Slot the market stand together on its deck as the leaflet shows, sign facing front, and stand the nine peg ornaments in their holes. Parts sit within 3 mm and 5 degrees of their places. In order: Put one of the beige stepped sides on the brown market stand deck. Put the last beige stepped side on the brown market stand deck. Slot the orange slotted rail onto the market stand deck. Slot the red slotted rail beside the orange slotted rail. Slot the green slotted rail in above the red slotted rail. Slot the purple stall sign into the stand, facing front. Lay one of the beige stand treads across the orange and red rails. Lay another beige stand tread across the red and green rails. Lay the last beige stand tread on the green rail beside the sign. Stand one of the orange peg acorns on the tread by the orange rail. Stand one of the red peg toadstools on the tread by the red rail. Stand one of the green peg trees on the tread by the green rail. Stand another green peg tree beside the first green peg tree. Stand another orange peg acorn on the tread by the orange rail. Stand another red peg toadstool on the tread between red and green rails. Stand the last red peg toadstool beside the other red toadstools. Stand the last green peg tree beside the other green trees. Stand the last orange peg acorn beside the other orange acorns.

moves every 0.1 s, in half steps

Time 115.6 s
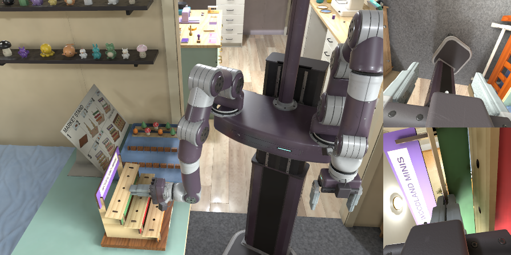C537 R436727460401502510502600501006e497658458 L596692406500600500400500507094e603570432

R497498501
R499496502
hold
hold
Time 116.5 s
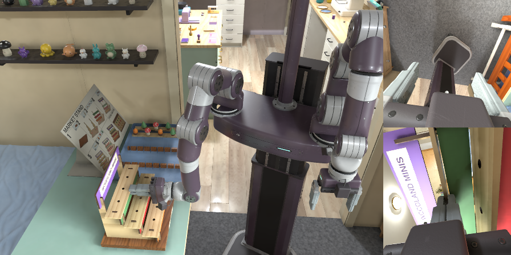C537 R436727460400503509503600500006e497657459 L596691406500600500400500507094e603570433

R501508503
hold
hold
R499504502500500500514
hold
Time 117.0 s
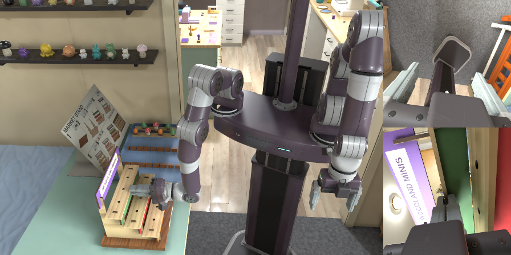C537 R436728460400503509503600500019e497658459 L596691406500600500400500507094e603570433

hold
hold
R515498501
R535492501499500497500
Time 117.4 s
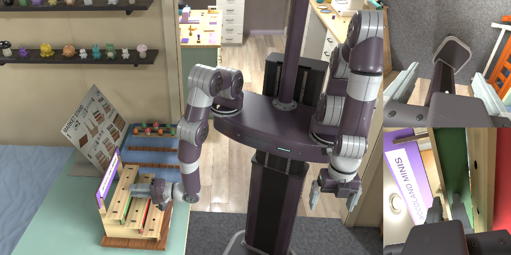C537 R437728460400503509503600500020e498658458 L596691406500600500400500507094e603570433

R539488511499502489500
R525488534501508477500
R511488550500512468500
R504490558500512464500
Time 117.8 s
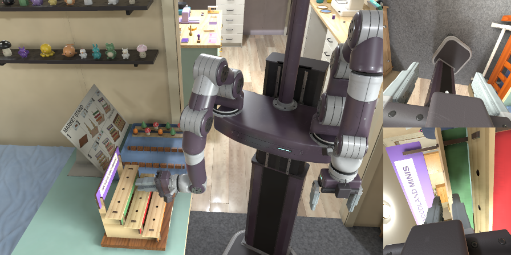C537 R442725464402515513515599500020e500646458 L596692406500600500400500507094e603570432

R502492564500512464500
R502494568500512464500
R505494573500512464500
R507492578501512465500
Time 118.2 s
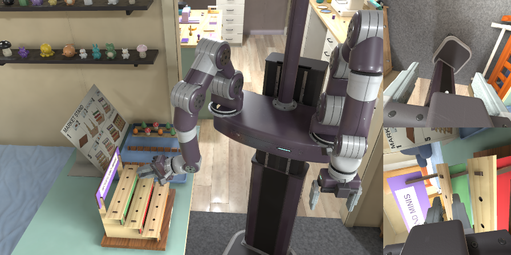C537 R443723479412544521544590497020e493629466 L596692406500600500400500507094e603570432

R507492587501512465500
R507494597501512465500
R508496606501512466500
R509496611501510471500
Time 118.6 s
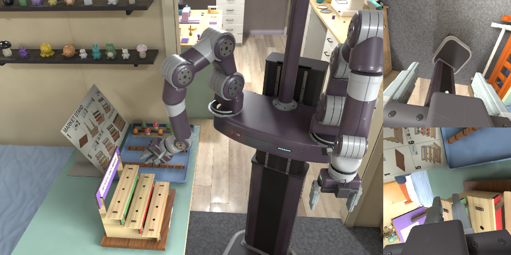C537 R445721499429565527566575493020e485615483 L596691406500600500400500507094e603570432

R509496611500510475500
R510498613500510475500
R515502613503510473500
R519504612503510472500
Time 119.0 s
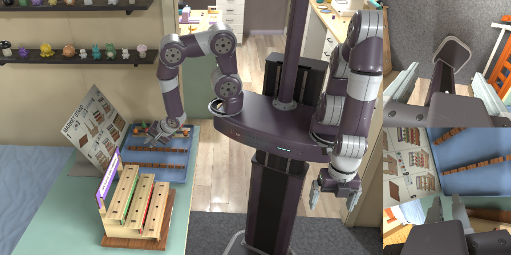C537 R446720520443576531577563488020e481607505 L596691406500600500400500507094e603570432

R524510610501510471500
R529516609501510471500
R536522605501510471500
R542528601501510471500
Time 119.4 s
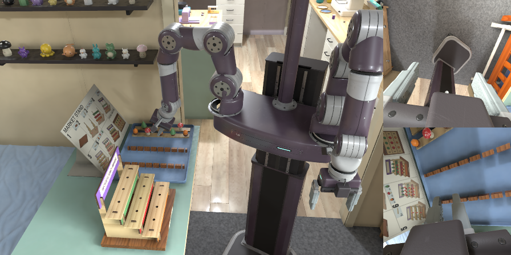C537 R453724546465587534589543482020e481605524 L596691406500600500400500507094e603570432

R547534598501510471500
R550538595503510472500
R553542592503508473505
R557546587502508475500
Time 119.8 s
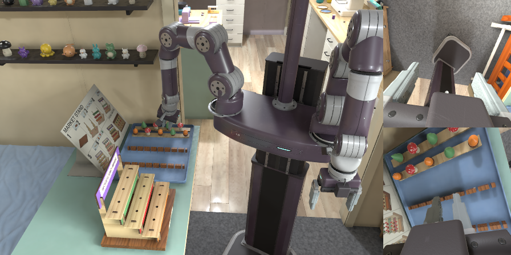C537 R463731567486592535594523477025e480610540 L596691406500600500400500507094e603570432

R561548582502508475509
R564550579502508475500
R562550574503508478512
R558548566503508480500
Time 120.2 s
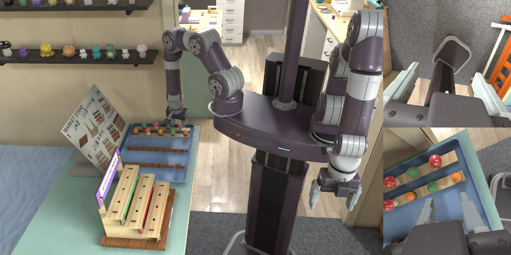C537 R476742584503593536596507472046e481619556 L596691407500600500400500507094e603570432

R546544551501506484500
R526536528501502490500
R511522510
R502510501
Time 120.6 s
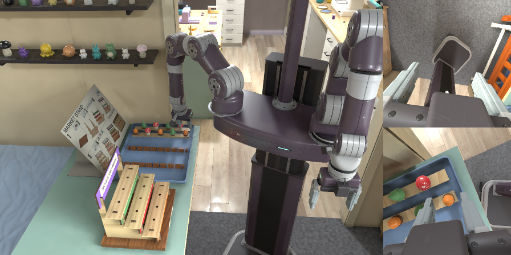C537 R483749591512593535595499469046e482627563 L596691407500600500400500507094e603570432

R501504498503500499503
R501502498
hold
hold
hold
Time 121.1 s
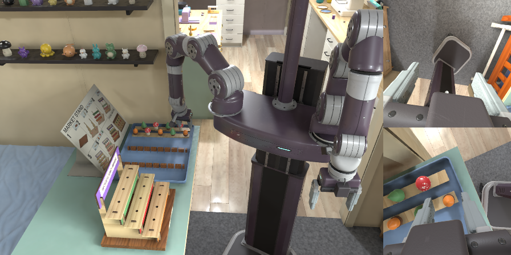C537 R483750591512592536595499469049e482628563 L596691407500600500400500507094e603570433

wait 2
R501500496
hold
R501500496
hold
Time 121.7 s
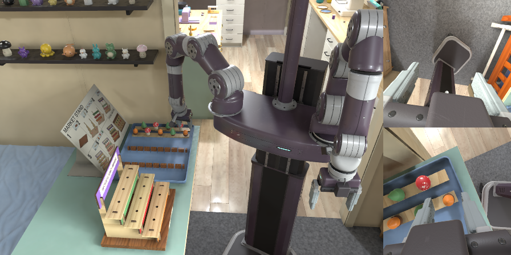C537 R483749591512592536595499469049e482627563 L596691407500600500400500507094e603570433

hold
R503520499499500502492
R501538498499500502489
R501548498
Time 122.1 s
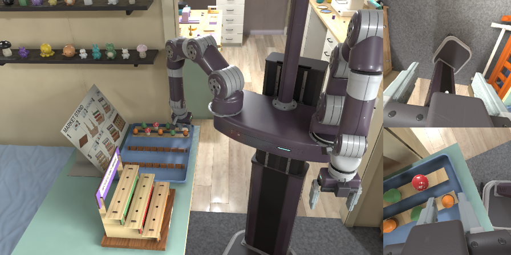C537 R483755591512593536595500469038e482631563 L596691407500600500400500507094e603570433

R501548498
R501538498
R501526498
R501512498
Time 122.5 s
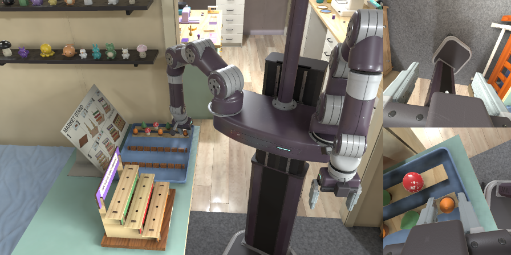C537 R483762591512593536595500469038e481639564 L596691407500600500400500507094e603570433

hold
hold
R501500498500500500462
hold
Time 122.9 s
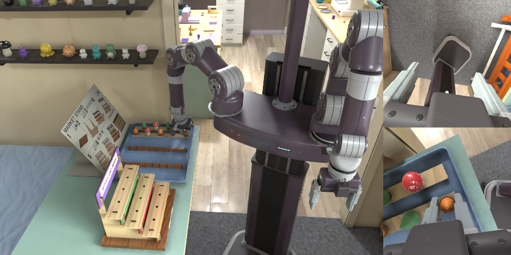C537 R483762591512593536595500469026e481640564 L596691407500600500400500507094e603570432

R501502498
hold
R501490496
R501466492500498500500
R499456470500490500500
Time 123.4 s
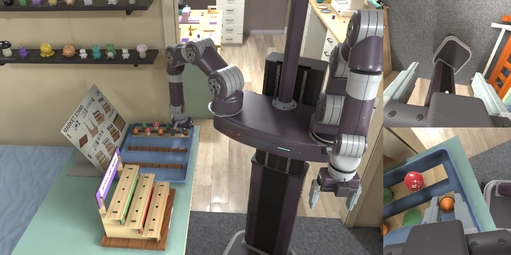C537 R483760590512593536595500470026e481636563 L596691407500600500400500507094e602570433

R500466439500476500500
R498480417500466500500
R497488410500464500500
R495492408500462500500
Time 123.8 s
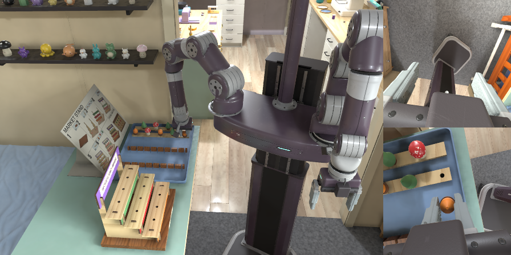C537 R482752575503592538600500492026e479630554 L596691407500600500400500507094e602570433

R496494406500462500500
R496494406498462499500
R497494408497462501500
R498492406499462502500
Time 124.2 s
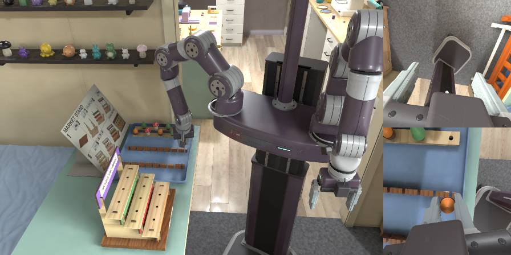C537 R481750555493592538598499520026e473629541 L596691407500600500400500507094e602570433

R496492406499462502500
R496494406498460499500
R496494406498460499500
R499492404497462501500
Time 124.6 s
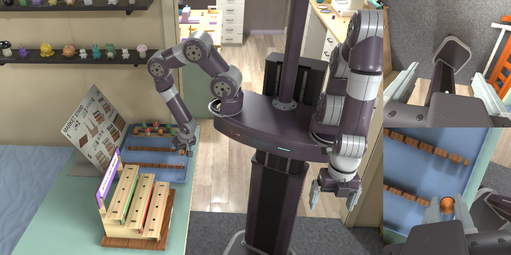C537 R480748535483592534588499547026e468630520 L596691406500600500400500507094e602570433

R499492404497462501500
R499494404498462499500
R499494404498462499500
R498492406498462499500
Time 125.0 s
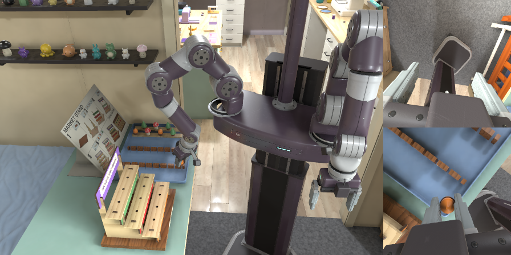C537 R480746515474592528572499570026e469629492 L596691406500600500400500507094e602570433

R496492406498460499500
R493492407498462499500
R490492406498462499500
R485492406498462499500
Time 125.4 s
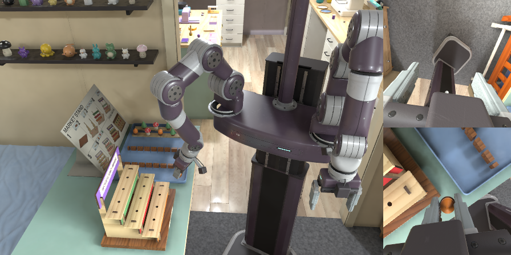C537 R478744494467592519549499587026e479625469 L596691406500600500400500507094e602570433

R481492407500462500500
R474492409500462500500
R470492408498460499500
R464492408498460499500
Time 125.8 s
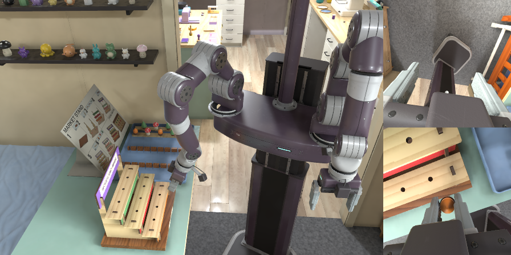C537 R473742474463592509522499598026e486620460 L596691406500600500400500507094e602570433

R459492408497462501500
R459490410497462501500
R458490412500462500500
R457494414500464500500
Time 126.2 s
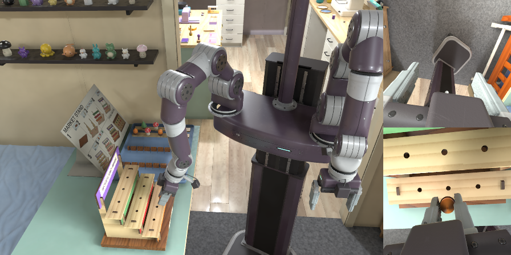C537 R464740454462593498493499600026e486617456 L596691406500600500400500507094e603570433

R462500420498466499500
R472510440497474501500
R486522472
R497522495
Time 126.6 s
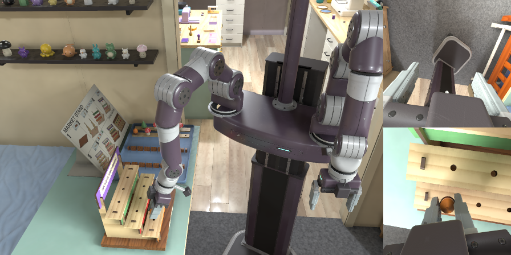C537 R457742441463592491476499597026e484620453 L596691406500600500400500507094e603570433

R501512503
R501504503500500500500
hold
hold
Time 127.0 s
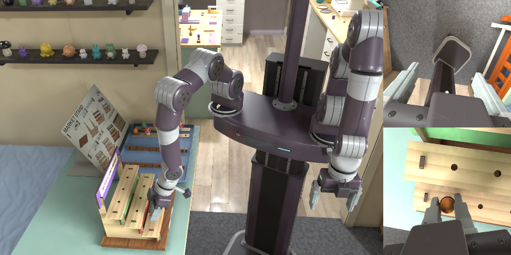C537 R457743441463592491475500597026e484621453 L596691406500600500400500507094e603570433

R501508503503500499500
R501516503
R499516502
R499512502
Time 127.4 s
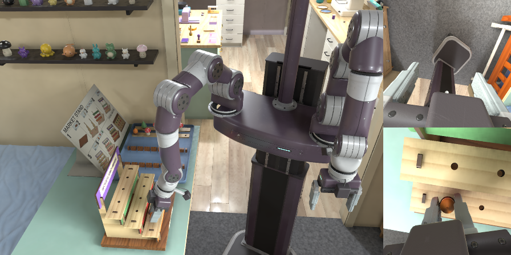C537 R457746441463593492475499597026e483623452 L596691406500600500400500507094e603570433

R501510503
R501512503
hold
R501512503503500499500
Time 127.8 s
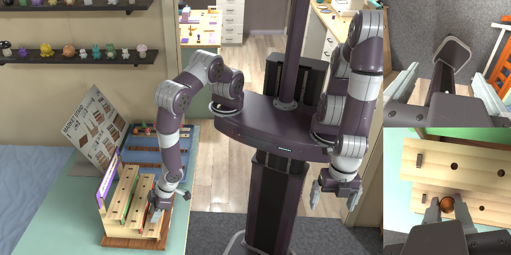C537 R457746441462592492475499597026e483624452 L597691406500600500400500507094e602570432

hold
hold
hold
R501508503
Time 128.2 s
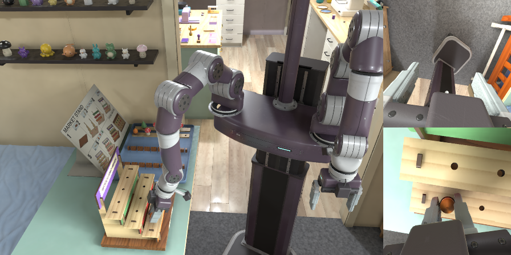C537 R457746441462592492475498597026e483624452 L596692406500600500400500507094e602570432

R501504503
R501498503
R501494503
hold
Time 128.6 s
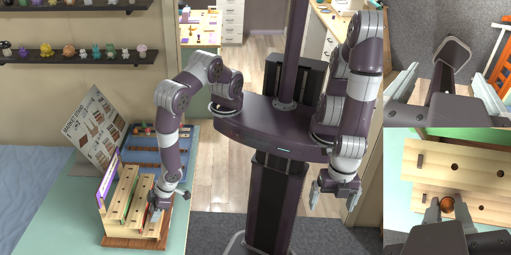C537 R457745441463593493475498597026e483623452 L596692406500600500400500507094e603570433

hold
hold
hold
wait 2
R501500503
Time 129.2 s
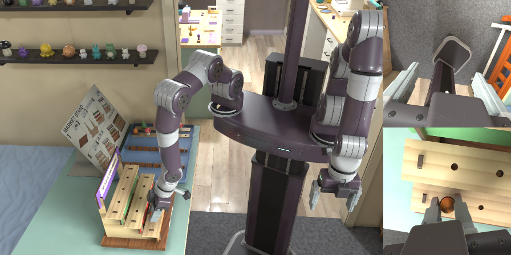C537 R457745441463593493475498597026e484622452 L596691406500600500400500507094e603570433

R501502504
R501502504
hold
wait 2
R501502503499500502500
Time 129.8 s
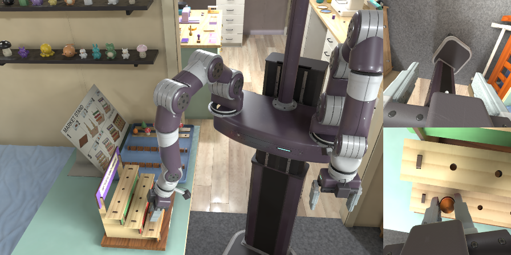C537 R457745442463593493475498597026e483622452 L596691406500600500400500507094e603570433

R501504503
R502508501499500502500
R502512501
R501512503
